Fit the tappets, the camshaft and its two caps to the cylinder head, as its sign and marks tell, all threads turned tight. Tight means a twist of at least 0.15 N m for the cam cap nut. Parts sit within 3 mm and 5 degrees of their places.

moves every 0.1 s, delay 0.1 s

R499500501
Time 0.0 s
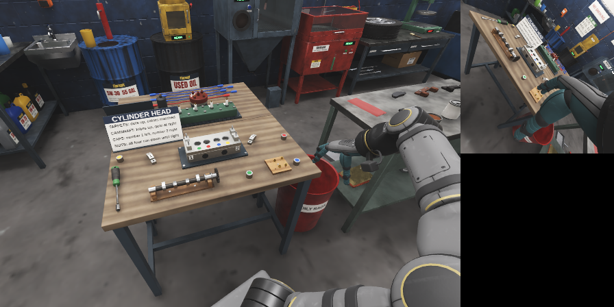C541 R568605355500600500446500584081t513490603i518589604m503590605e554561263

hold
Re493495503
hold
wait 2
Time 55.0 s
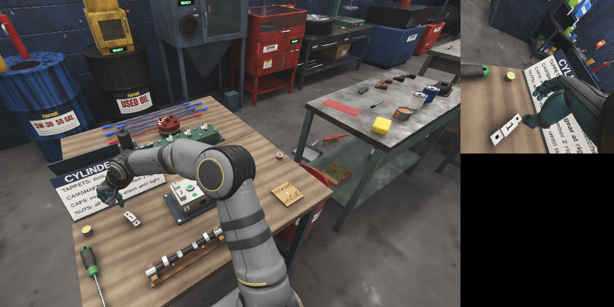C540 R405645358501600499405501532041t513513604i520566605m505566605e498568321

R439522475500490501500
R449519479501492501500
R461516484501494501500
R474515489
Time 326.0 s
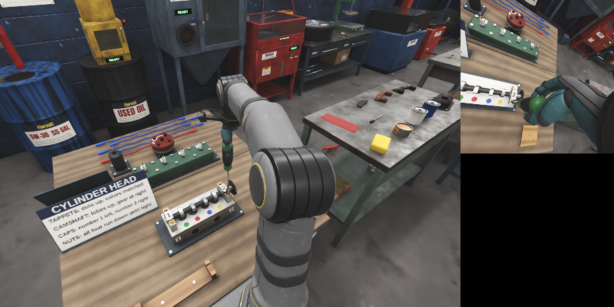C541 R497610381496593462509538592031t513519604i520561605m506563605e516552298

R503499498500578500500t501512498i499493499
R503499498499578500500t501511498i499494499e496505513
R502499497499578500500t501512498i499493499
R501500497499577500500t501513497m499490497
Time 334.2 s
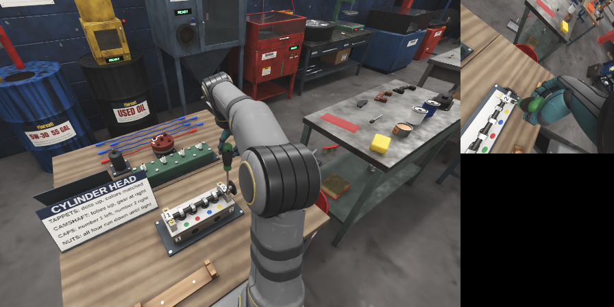C541 R497610381463593491590538522030t513518605i520560606m505561605e513554301

R499500497500578500500
R498500497500576500500
R498500498499567500500e499508516
R498500499499555500500
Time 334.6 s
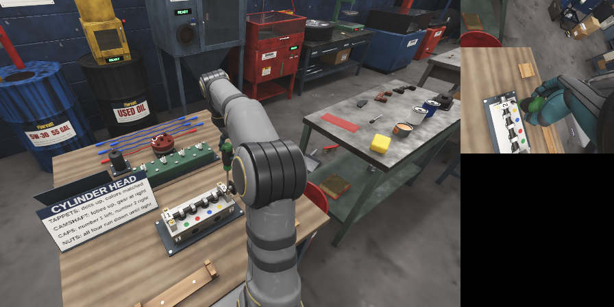C541 R502609380468593521578538450030t512518604i520560605m505561605e517555306

R499500499500537500500
hold
R500500500
hold
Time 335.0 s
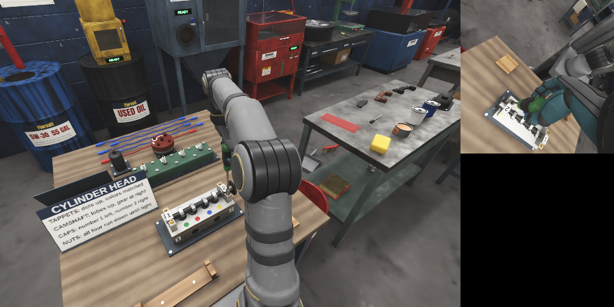C541 R497611380482593533545537419030t511518604i520560605m505561605e511558310

hold
R500500501500500501500
hold
hold
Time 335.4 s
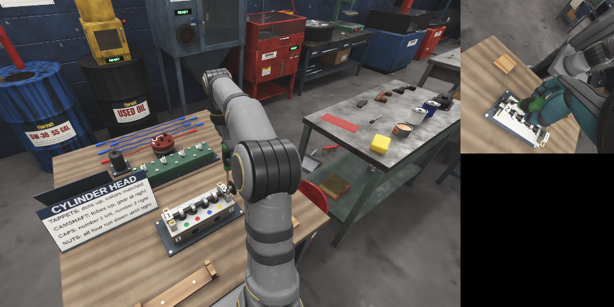C541 R502609379482593533543537418030t511518604i520560605m505561605e517556309

R500500501500498500500t502512498i499495499m500494498
R500500501501494500500t501504500i500498500m500498500
R501500501501484500500t500499500i500501500m500501500
R501500501501471500500t500499500i500501500m500502500
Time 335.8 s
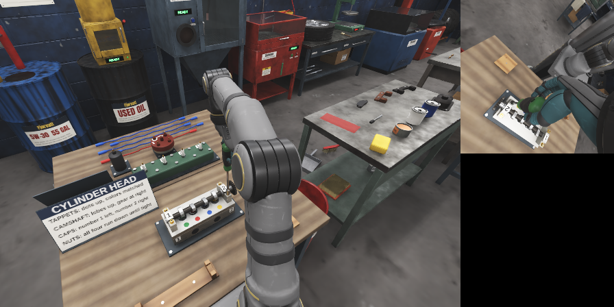C541 R497611380481593533546537419031t512517605i520560606m505561606e511558310

R502500502500454500500t499499500i500502500m500502500
R502499503500440500500t500498500i500502500m500503500
R502499503500430500500t500497500i500503500m500503500
R501499504500425500500
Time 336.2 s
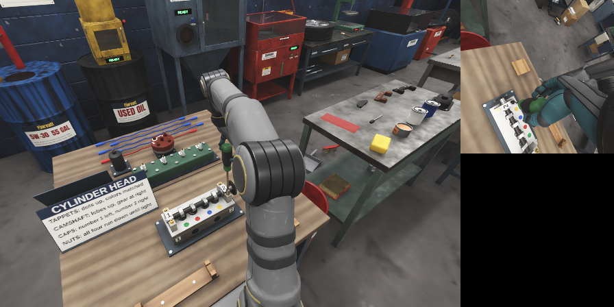C541 R497611381468592521577538449036t512515605i520563605m505564606e512557307

R501499504500423500500
R500500504500423499500i500501500
R499500503500423499500t501500500
R498500503500423499500
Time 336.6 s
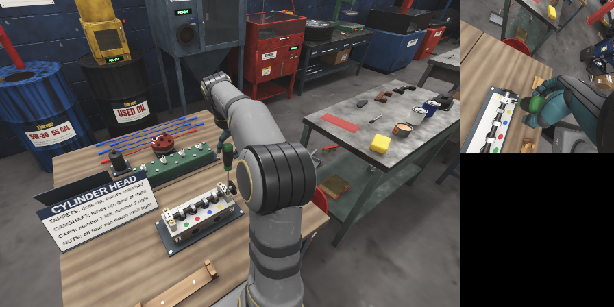C541 R497611381463592491590538521040t512513605i520565605m505565605e513554302

R498499503500423500500t501501500
R498499503500422500500e510498492
R498500502500422500500
R497500502501422500500
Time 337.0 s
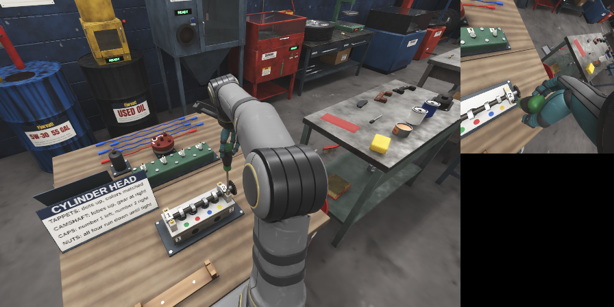C541 R502609380482592466546538580039t513513605i520565605m505565605e521551298

R497499501501423500500
R497500500501423500500
R497500499500422500500
R497500499500422500500
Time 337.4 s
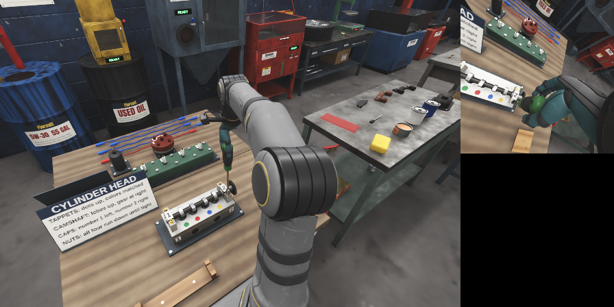C541 R502609380512592464473538588039t513513605i520565605m505565605e524551298

R498500498500422500500e515509519
R498499498500422501500
R499499498500422501500
R500499497500422501500
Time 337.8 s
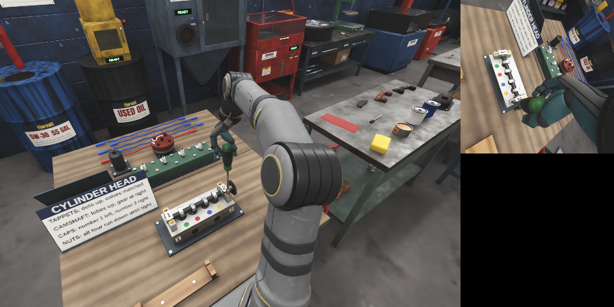C541 R502609380535592484417538539039t513513605i520565605m505565605e528554303

R500500497500423501500
R501500497500423500500
R502500497500423500500
R502500498500423500500e505514518
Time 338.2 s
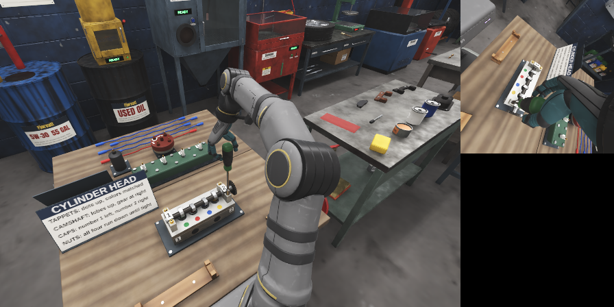C541 R502609379535592514414538466039t513513605i520565605m505565605e531558310

R503500498500423500500
R503500499500424500500
R503499499499433500500
R502499499499445500500
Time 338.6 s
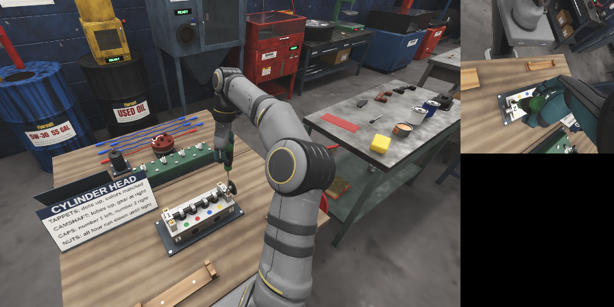C541 R497610380514592536465538414039t513513605i520565605m505565605e526563315

R501500500499464500500
R500500500500480500500
hold
hold
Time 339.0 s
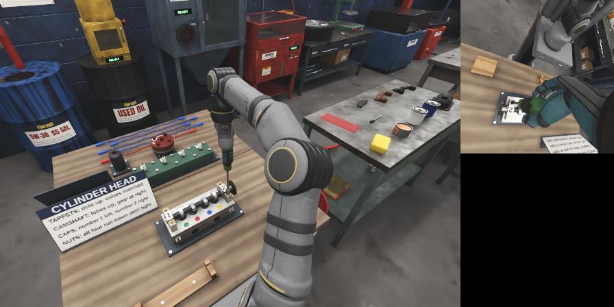C541 R496610380499593538501538407039t513513605i520565605m505565605e526564317

hold
hold
hold
hold
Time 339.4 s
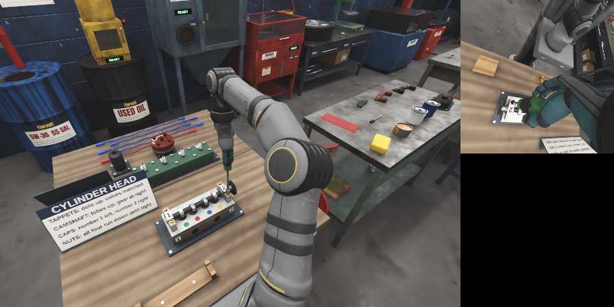C541 R496610380499593538502538408039t513513605i520565605m505565605e526564316

R500500501500502500500t500501500i500498500m500498500
R500500501500506500500t500505500i500495500m500495500
R499500501500516500500i500495500m500495500
R499500500500529500500t500505500i500494500m500495500
